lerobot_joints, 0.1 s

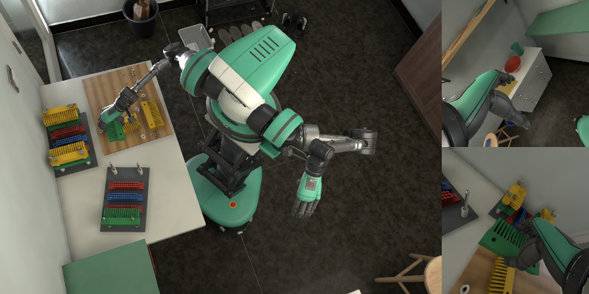R joints -31 45 30 130 30 -75 41, 357 -437 144, 0 0 -100, 87 -49 0, 65, tips 16 7 124, 21 87 125, 4 87 125, -12 87 122, -27 84 109. L joints 93 129 -34 140 109 -98 44, 198 401 482, 1 0 -100, -87 -50 -1, 96, tips 15 12 123, 21 -106 124, 4 -106 125, -13 -107 122, -28 -104 102. Torso joints 334. Base. Camera 727 388 1766, -35 -22 -91, -65 75 7
{"right_j1.pos": -30.7, "right_j2.pos": 45.2, "right_j3.pos": 29.6, "right_j4.pos": 129.8, "right_j5.pos": 30.5, "right_j6.pos": -75.0, "right_j7.pos": 40.6, "right_grip.pos": 68, "right_thumb_x.pos": 15.7, "right_thumb_y.pos": 7.1, "right_thumb_z.pos": 124.4, "right_index_x.pos": 21.4, "right_index_y.pos": 87.2, "right_index_z.pos": 125.5, "right_middle_x.pos": 4.4, "right_middle_y.pos": 87.2, "right_middle_z.pos": 125.2, "right_ring_x.pos": -12.0, "right_ring_y.pos": 87.0, "right_ring_z.pos": 121.8, "right_little_x.pos": -26.6, "right_little_y.pos": 84.4, "right_little_z.pos": 109.0, "left_j1.pos": 92.6, "left_j2.pos": 129.4, "left_j3.pos": -33.9, "left_j4.pos": 139.5, "left_j5.pos": 108.7, "left_j6.pos": -97.5, "left_j7.pos": 44.2, "left_grip.pos": 100, "left_thumb_x.pos": 15.1, "left_thumb_y.pos": 12.0, "left_thumb_z.pos": 123.1, "left_index_x.pos": 21.1, "left_index_y.pos": -105.7, "left_index_z.pos": 124.2, "left_middle_x.pos": 4.0, "left_middle_y.pos": -106.2, "left_middle_z.pos": 125.3, "left_ring_x.pos": -12.5, "left_ring_y.pos": -106.9, "left_ring_z.pos": 121.5, "left_little_x.pos": -28.1, "left_little_y.pos": -104.4, "left_little_z.pos": 102.2, "t1.pos": 333.7, "forward.pos": 0.0, "left.pos": 0.0, "turn_left.pos": 0.0}

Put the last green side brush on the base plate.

{"right_j1.pos": -28.0, "right_j2.pos": 50.5, "right_j3.pos": 26.3, "right_j4.pos": 129.6, "right_j5.pos": 39.0, "right_j6.pos": -70.9, "right_j7.pos": 31.1, "right_grip.pos": 52, "right_thumb_x.pos": 17.4, "right_thumb_y.pos": 64.4, "right_thumb_z.pos": 103.6, "right_index_x.pos": 20.6, "right_index_y.pos": 54.2, "right_index_z.pos": 119.5, "right_middle_x.pos": 4.4, "right_middle_y.pos": 67.9, "right_middle_z.pos": 121.9, "right_ring_x.pos": -11.3, "right_ring_y.pos": 78.7, "right_ring_z.pos": 121.0, "right_little_x.pos": -27.0, "right_little_y.pos": 80.3, "right_little_z.pos": 110.0, "left_j1.pos": 92.6, "left_j2.pos": 129.4, "left_j3.pos": -34.0, "left_j4.pos": 139.5, "left_j5.pos": 108.7, "left_j6.pos": -97.5, "left_j7.pos": 44.2, "left_grip.pos": 100, "left_thumb_x.pos": 15.1, "left_thumb_y.pos": 12.0, "left_thumb_z.pos": 123.1, "left_index_x.pos": 21.1, "left_index_y.pos": -105.7, "left_index_z.pos": 124.2, "left_middle_x.pos": 4.0, "left_middle_y.pos": -106.2, "left_middle_z.pos": 125.3, "left_ring_x.pos": -12.5, "left_ring_y.pos": -106.9, "left_ring_z.pos": 121.5, "left_little_x.pos": -28.1, "left_little_y.pos": -104.4, "left_little_z.pos": 102.2, "t1.pos": 333.6, "forward.pos": 0.0, "left.pos": 0.1, "turn_left.pos": 0.0}
